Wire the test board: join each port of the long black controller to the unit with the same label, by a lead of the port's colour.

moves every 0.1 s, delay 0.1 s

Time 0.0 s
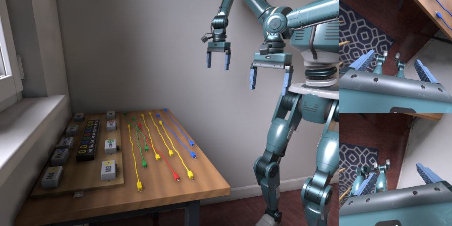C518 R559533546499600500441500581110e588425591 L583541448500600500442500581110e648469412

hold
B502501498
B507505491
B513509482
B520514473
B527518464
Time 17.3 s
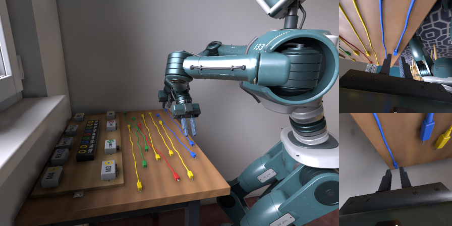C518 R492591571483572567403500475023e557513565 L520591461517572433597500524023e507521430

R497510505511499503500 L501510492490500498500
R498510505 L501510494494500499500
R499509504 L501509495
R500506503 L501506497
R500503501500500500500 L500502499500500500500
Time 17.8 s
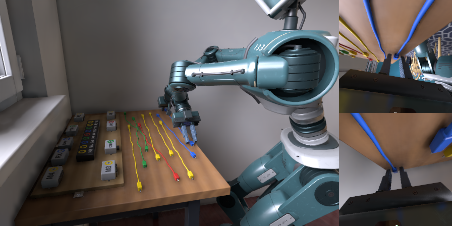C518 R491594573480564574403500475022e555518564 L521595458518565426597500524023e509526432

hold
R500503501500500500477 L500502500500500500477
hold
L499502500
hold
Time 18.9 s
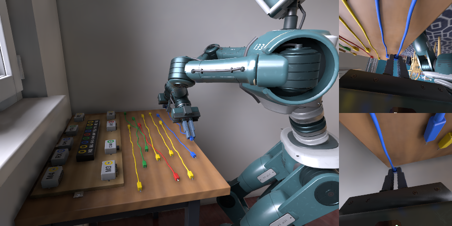C518 R491586571481566572403497477011e557513565 L520587460517567428597501525011e508519431

R496464490488512508500 L493464505512497506500e491460483
R493461488488512508500 L491462505512497506500e494456481
R491462485487512508500 L489463504512496507500e495462478
R488464483487512509500 L486465503512496506500e496468477
R484472479488512509500 L481470503512497506500
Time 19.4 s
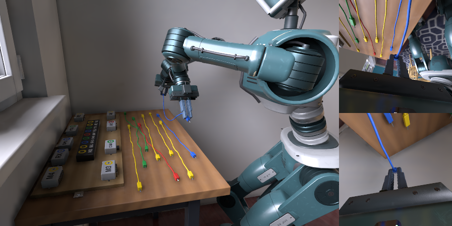C518 R486564563484580558403477505011e560506566 L514565463512585449594506532011e504499420

R481480474488512508500 L477475504512497506500
R478488469487512508500 L471483505512497507500
R476492465487511509500 L465489505512496507500
R475493464488511509500 L462491506512496507500
R476493466489511508500 L463492506512497506500e498495486
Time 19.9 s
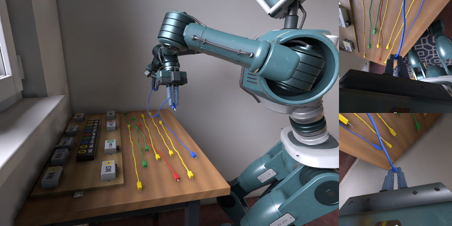C518 R475558548482588543410467530011e551505559 L499558466504595468591509539011e502493409

R485495478493507505500 L477495504507499504500
R495499493497502502500
L500500501500500501500
R500500501
hold
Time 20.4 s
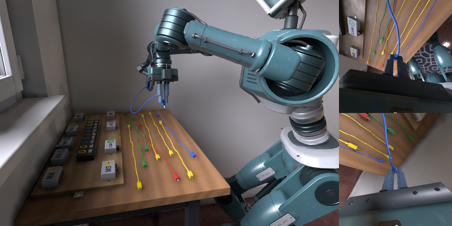C518 R471557542480590538414465537011e548506556 L493557467501597474591510541011e502492407

hold
B501497505
B505492514
B510486525
B514480535
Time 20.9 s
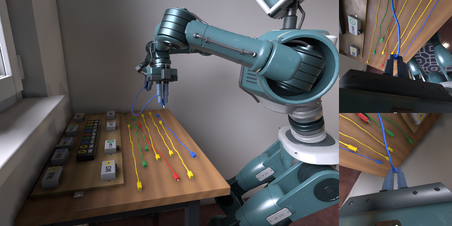C518 R466557540479590538412465534011e542506558 L491556466502597474589510545011e503492407

B518475545
B521471552
B523468557
B525467560
B525467561
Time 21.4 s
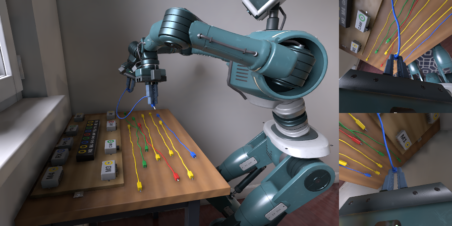C518 R442557530472590533408465516011e513506562 L481557462507597475578510561011e504492406

B524468560
B522470556
B520473550
B517477542
B513482533
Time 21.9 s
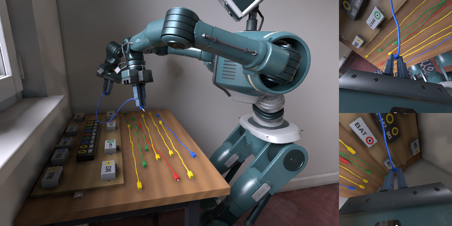C518 R420557514466590526406465497011e483506559 L471557455512597477565510576011e505492405

B509488522
B504494511
hold
hold
hold
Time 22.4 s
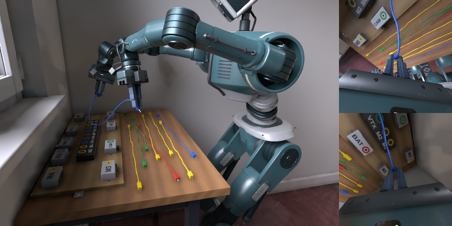C518 R416557510465590525406465493011e477506558 L469557453513597477561510578011e505492405

hold
hold
R497502486494505501500 L488502497503499505500
R494504471487510502500 L476504494507497510500
R493505465485512502500 L471505493508496511500
R493504465485512502500 L472505493508497512500
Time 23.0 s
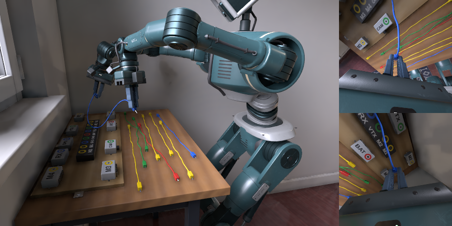C518 R413558500465592516407463509011e475508553 L461558451503599485557510581011e506493401

R493504466485512502500 L472504494508497512500
R493505466485512502500 L472504493508497512500e504504487
R492505466485511502500 L472505493508497512500e503504489
R492505466485511502500 L472504494508497512500
R493504466484512502500e498505485 L472505494508497512500
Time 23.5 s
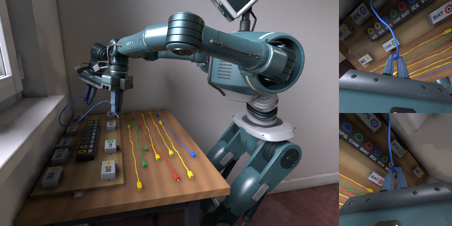C518 R409560484464593499413467536011e473513544 L447560449484599499551509585011e508497394

R493504466485512502500 L472505493508497512500
R492504466485512503500 L472505493508496512500
R493505466485512503500 L472504494508496512500
R493506468485512502500 L473506494508497511500e501509493
R493507471485512502500 L475507494508497511500
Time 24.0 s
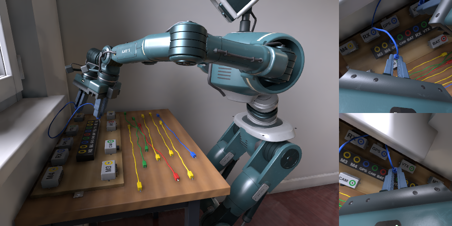C518 R405563463457588480427479565011e473517535 L431563445461591513543505590011e509503389

R492510475485512503500 L478511495507497512500
R493514480485512502500 L481514498507497512500
R494518486485512502500 L486518500508497512500
R494521491486511502500 L490522500508497511500
R495524494491506502500 L493524501505498507500
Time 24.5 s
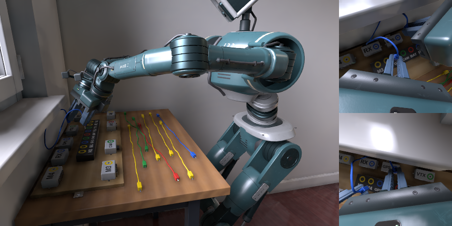C518 R401571453448579467444498583011e474526533 L421571444442578523537500593011e510511385

R495523496 L494523503
R497515498 L496514502
R499505500500500500500 L499505500
hold
hold
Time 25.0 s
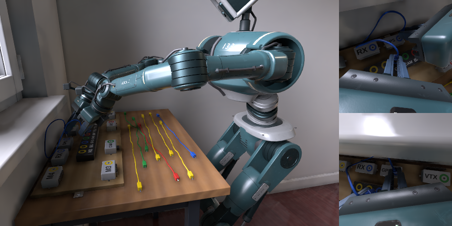C518 R400578452447577465445500584011e474530531 L420578445440576524536500593011e509515386

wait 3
R500500500 L500501501
R500501499 L501503502
R499502499 L501505503
R499503499 L502505503e498499502
R500502499 L502505502
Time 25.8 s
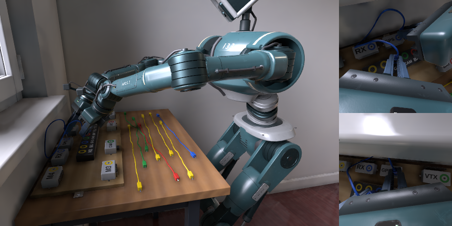C518 R399578452447577465445500584011e474530530 L420580446440577524536500593011e509516387

R500502499 L501505502
R500503499 L501505501
R500505500 L500505500
R500505500 L500505500
R500506500 L500506500
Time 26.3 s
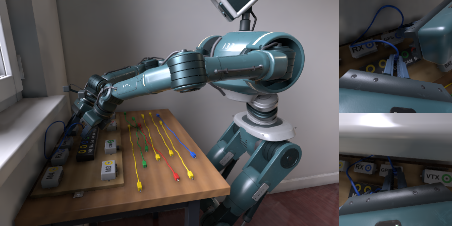C518 R399580452447577465445500584011e475531530 L421582446440576524536500593011e508517387

R500507501 L501506500
R501507501 L501507500
R501509501 L501509500
R501511501 L501509500499500498500
R501510502502501498500 L502509499
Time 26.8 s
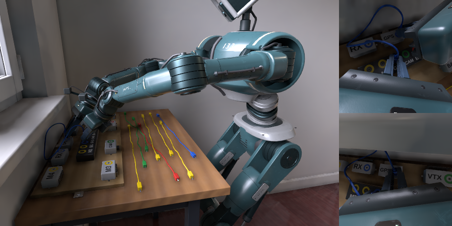C518 R399582452446576464445500584011e475532530 L420584446439576524536500593011e508518388

R501512502 L502512499499500497500
R501514503502500497500 L503514499
R502516503502500496500 L503515499498500496500
R502515504503500496500 L504515498
R502517504 L504517498498500495500
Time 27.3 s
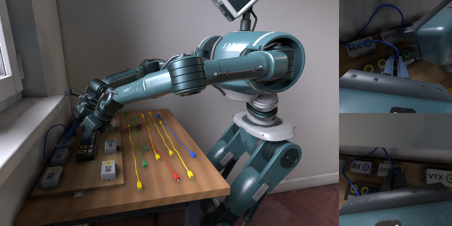C518 R399583452446577465445500583011e475533529 L420585446439576523536500593011e508519388

R503519505503501496500 L505519498
R503522505504501495500 L505522498498500494500
R503524505 L506525497
R503526506504501494500 L506527497497500493500
R497504499500500499500 L497503500500500499500
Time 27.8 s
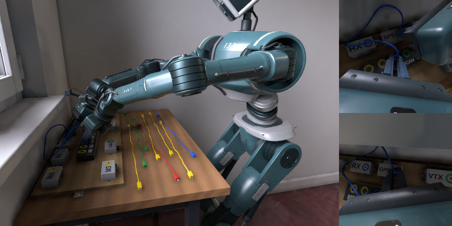C518 R399583452446577465445499584011e475533528 L421585446440576523537500593011e508520388

L497503500
hold
R498504500
hold
hold
R498501500 L498500500
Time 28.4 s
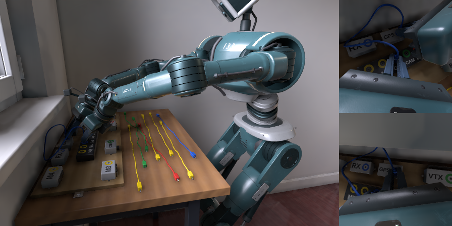C518 R399583452446577465445499584011e475533529 L420585446440577524537500593011e508520388

R498499500 L498498500
hold
hold
R498499500500500501512 L498498500500500501512
hold
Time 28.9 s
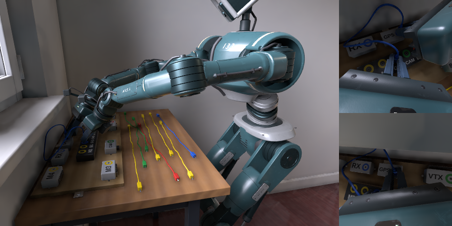C518 R399583452447577466445499583016e475533529 L420585446440577524537500593015e508519388

hold
hold
R503493502 L504494498
R510481507 L512482496
R515473511503498499500 L517474492498502498500
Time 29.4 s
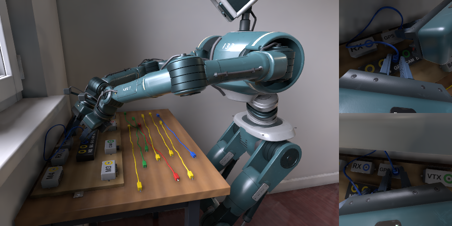C518 R401579453446577466445499583023e475531532 L422581445440576524537500593023e510517385

R518474512508493496500e497492511 L520473490493506494500e507473490
R519478514512489494500e497478511 L521477487490508491500
R521483517514488494500 L522480483489509489500
R521486520515488495500 L524485480489509489500
R523491521514488494500 L525487478489509490500
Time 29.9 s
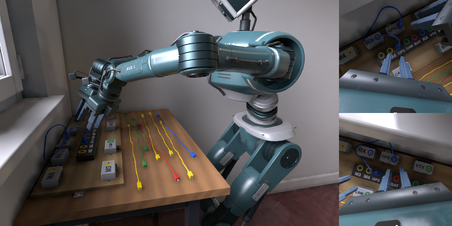C518 R412568461458587475431487571023e473521539 L434569437455588517550509586023e514505380

R524494522514489494500 L525491476488509490500
R524496522514489494500 L525493475488509489500
R524498522514488494500 L526497475489509489500e509487493
R524499523515488494500 L526498474489509490500
R524499522515489494500 L527499475489509490500
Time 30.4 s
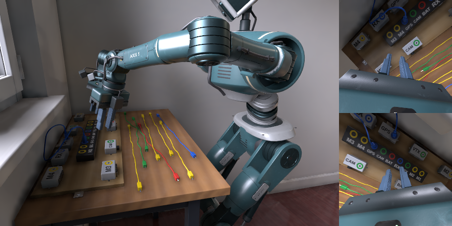C518 R425566474472596492416479550023e473516545 L448566424474596503566516573023e519498375

R524500522514489494500e501490506 L527501474489508490500e505497495
R523501523514489494500 L526502475488508490500e507493495
R523503523514489494500 L526503475488509490500e506493496
R523506521514489494500 L525507475489509489500e505496496
R522511520514489494500 L524512476489509489500
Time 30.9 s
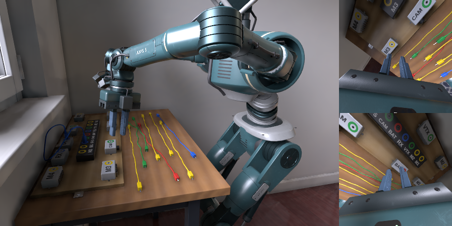C518 R438568486482597513406479526023e474513548 L462568410491598484580517557023e523496372

R521515519514489494500 L523516477489509490500
R521518519514488494500 L522518478489509490500
R519518518514488494500 L521520480488509490500
R517518516514489494500 L519520482488509490500
R513519512514489494500 L514520486489509490500
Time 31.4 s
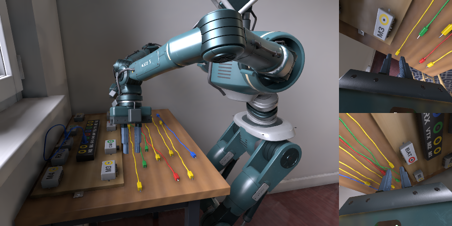C518 R448577496487593535401486500023e474515548 L473577398504593464591511539023e523498371

R509520507514489495500 L509520491489508490500e486504514
R505520503514489495500e498503477 L505520495488508490500e481506520
R502520502514488494500e498498472 L502519498488509490500e481514519
R500515500511491496500e499499477 L500516500491507493500e486515514
R500507499505496498500 L499508501496504497500e493509507
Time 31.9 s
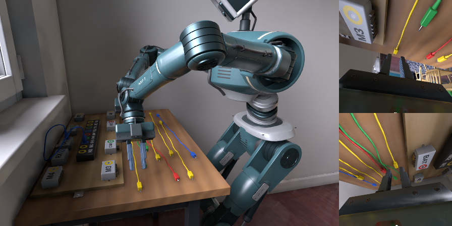C518 R451587498486582555402499478023e473517536 L476588395512582445597501524023e514504380

hold
hold
hold
hold
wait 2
R499503505505500501500 L502503496496499498500
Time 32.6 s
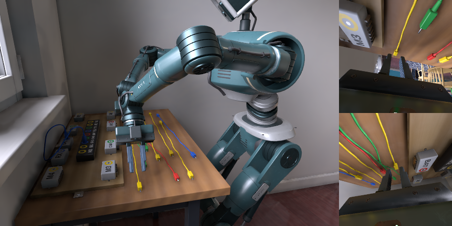C518 R451587498487582555403499477023e473517536 L476588395512582444597501522023e514504380

R498507509510499502500 L503507493491499497500
R497509509512499502500 L502509492489500497500
R497508509511499503500e501501484 L502508492489500497500
R498508508511499503500e502497482 L503508493489500497500
R498508507511499503500e502503481 L502509493489500497500
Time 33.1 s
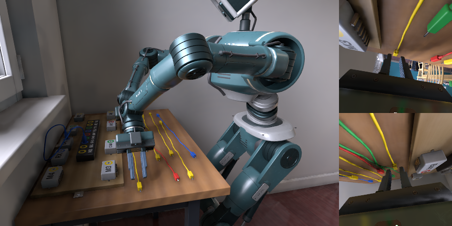C518 R449592503482567572403500476023e473518528 L477592391517568428597500523023e509509386

R499509506e501507489 L501510495493500498500
R499510505502500500500 L501510496
R499505503 L501505498
hold
hold
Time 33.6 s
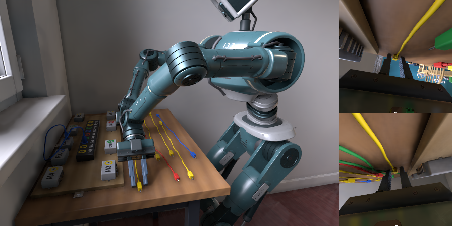C518 R449594505481564574403500476023e474521525 L478596390518564425597500523023e508512389

R500502500500500500477 L500501499500500500477
hold
hold
hold
hold
hold
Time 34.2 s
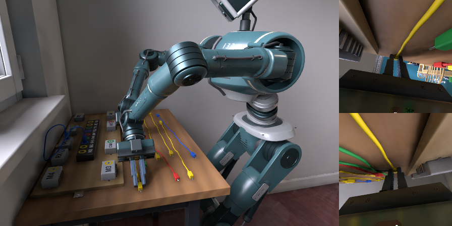C518 R449594505481564575403499476011e474521525 L478596390518564425597500523011e508512389

R501488497 L499488503
R502475494499501500500 L498475506501500500500
R500468494496505504500 L496468510504498503500
R498471495493510508500e500471503 L495469512507495506500e507476493
R494474498492512510500e501470506 L492472515509494508500
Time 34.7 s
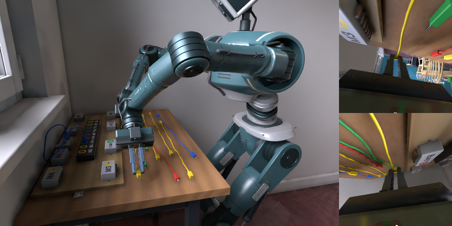C518 R449583503483567572402493483011e473512527 L476584393517569430596503526011e510504386

R492476501492513510500 L489474518509494508500
R489479504491513510500 L486475522509494508500
R486480505491513511500 L484475524509494508500
R486481506492512511500 L484476524509495508500
R486481505492512510500 L484477523509495508500
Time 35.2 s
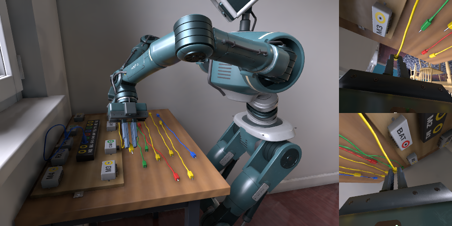C518 R443571504485575564404472509011e474504535 L469570405513582444592512538011e512497386

R486481505491512510500 L483477524509494508500e499489507
R486481506491513510500 L483479525509494508500e499488508
R485482507491513511500 L483482526509495508500
R485484506492512511500 L483486526509495508500
R484487506492512510500 L481491527509494508500
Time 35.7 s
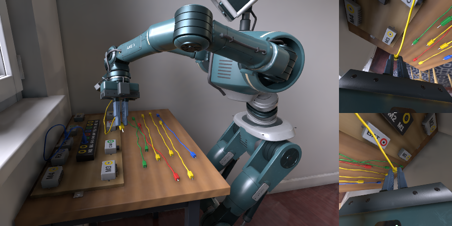C518 R435561507483582555417458536011e475498543 L460559419505592460585517550011e511493390

R482490507492512510500 L480495529509494508500
R480494509491512511500 L480498531509495508500
R479497509491513511500e502497510 L479499531509495508500
R478499509491513510500 L479500531508495508500
R478500509492512510500 L479501531509495508500e493503516
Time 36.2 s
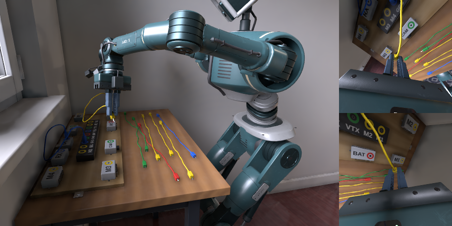C518 R424558512479587545437452562011e476497548 L449558435495597476577520561011e506495398

R478501509492512511500 L479501531509494508500
R478500509491512511500 L479500531509494508500
R478500509491512511500 L479500531509495509500
R477501510492512511500 L479500531509495509500
R478502509492512510500 L480501531509495508500
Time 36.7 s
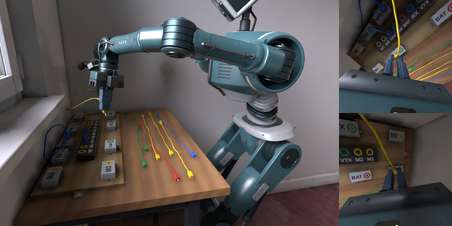C518 R411558517470588536466454582011e476500553 L437558454480598493566518573011e503498406

R478502509491513510500 L479502530509494508500e495504518
R478502509491513511500 L479503530509494508500
R478503509491512511500 L480504531509495509500
R478505509491512510500 L480507531509495509500
R478506509492512510500 L480508530508495508500
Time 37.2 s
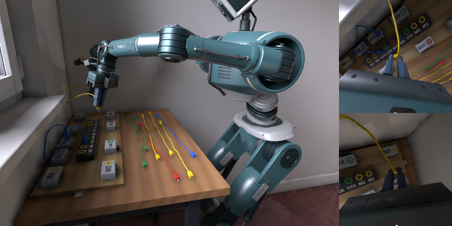C518 R400560522462587530492465593011e476503555 L427560469468594505556515582011e500503416

R479507509492512511500 L480507530508494508500
R479508509492512511500 L480507530509494508500
R480508509491513511500 L480508529509495509500
R481510508491513511500 L481510526509495509500
R483512507492512511500 L484513522509494508500e500512515
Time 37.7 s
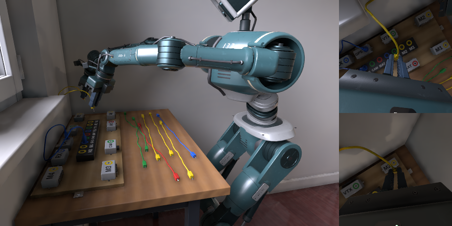C518 R389564526451583526520481596011e476509555 L416564485453587516545508589011e499511428

R486515506492512510500 L486516517509494508500e500511510
R489519504491512510500 L488519512509495509500
R491522504492512510500 L491522508508495508500
R493524504495507507500 L493524504505497505500
R495523502 L495523503
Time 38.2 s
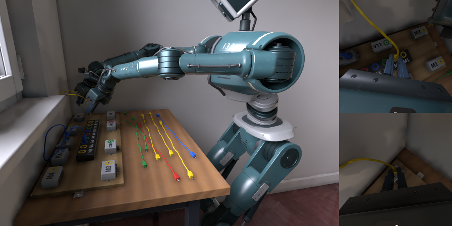C518 R383575529442578526541500591011e475516555 L411575492441577523536500593011e499518431

R497514502 L497514501
R499505500 L499505500
hold
hold
hold
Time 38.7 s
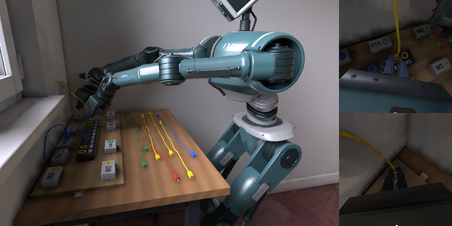C518 R382578529442577525541500591011e475518554 L410579492440577524536500593011e500521433

hold
hold
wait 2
R500500500500501500500
hold
hold
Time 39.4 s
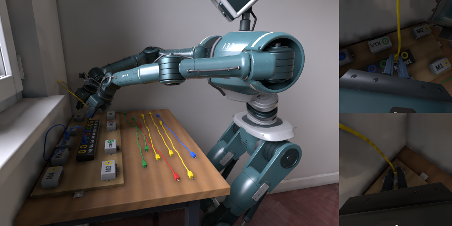C518 R382578529442577526541500591011e475518554 L410579492440577524536500593011e500521433

L500501501
R500501500 L500503501501500502500
R500502501 L500504502501500503500
R500503501 L500505501501500503500
R500503501 L500505501
R500504500 L500505500500500501500
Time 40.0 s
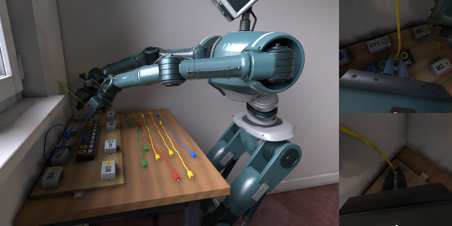C518 R382579530442577526541500591011e475519554 L410581493438574525536500593011e500522432

R500505499 L500505500
R500506500 L500505500
R500506500 L500506500
R501508500 L500507500
R501508500 L501508500
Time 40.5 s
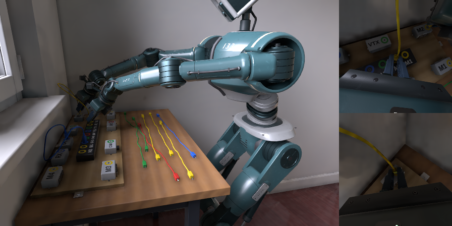C518 R382582530442577526541501591011e475520553 L410584493437574525536500593011e500524432

R502510500500500498500 L501508500
R502510500 L501509500499500498500
R502512501499500497500 L502510500499500497500
R503514501499500496500 L502511500499500497500
R503516501 L502511500499500497500
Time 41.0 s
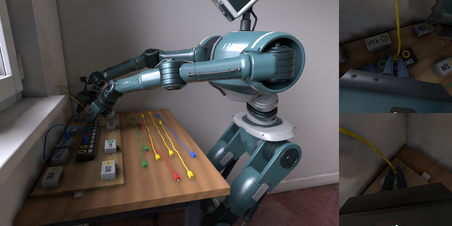C518 R382583530442577526541501591011e475521553 L410585493437574525536500593011e500525433

R504517501500500495500 L503513499499500496500
R504517501 L503516499498500496500
R505519501 L504518499498500495500
R505522501499500494500e500504496 L504520499
R505524502499500493500 L504523499497500494500
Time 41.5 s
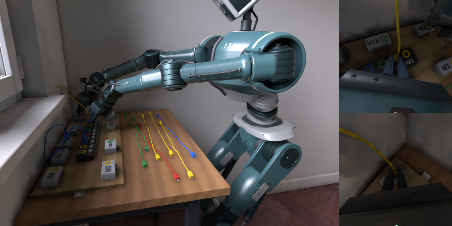C518 R382584529442577526541500591011e475522552 L410585493437574525536500593011e500526434

R497504500500500500500 L497503500500500499500
hold
hold
R498504501 L498503501
hold
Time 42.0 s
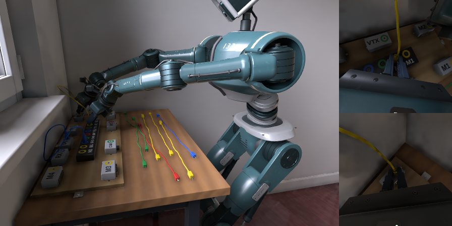C518 R382584529442577526541500591011e475521552 L410585493437574525536500593011e500526434

hold
R498502500 L498501500
R498500500 L498499500
R498499500 L498498500
hold
hold
